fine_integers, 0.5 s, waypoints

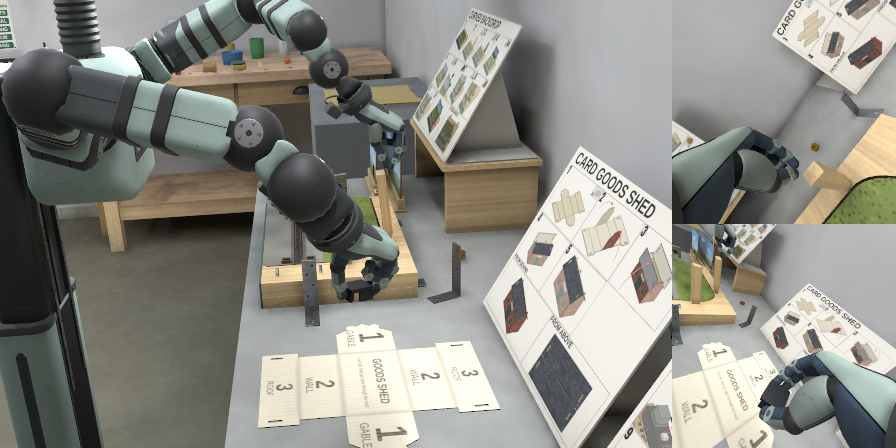R 463 -460 190, -13 28 -95, 91 42 0, 26, tips 13 17 105, 20 55 105, 5 55 105, -9 37 47. L 559 32 203, 1 6 -100, -100 4 -1, 0, tips 13 -37 104, 20 -44 105, 5 -44 105, -8 -32 52. Base. Camera 406 -1306 590, 4 94 -35, 100 -6 -5
46323,-45999,19000,-15493,-24143,-2457,2560,1288,1713,10452,1985,5544,10543,512,5521,10523,-857,3662,4685,55928,3237,20261,-21462,22258,528,0,1252,-3698,10378,2007,-4424,10477,477,-4369,10505,-826,-3222,5192,0,0,0

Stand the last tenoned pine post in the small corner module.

46282,-46058,18991,-15492,-24141,-2459,1058,1409,2668,10336,1942,5147,10444,495,5047,10349,-856,3670,4687,54265,1340,20628,-20517,20821,1282,2768,1256,-1871,10437,2019,-5962,10491,530,-5958,10502,-830,-3357,5537,1,24,1
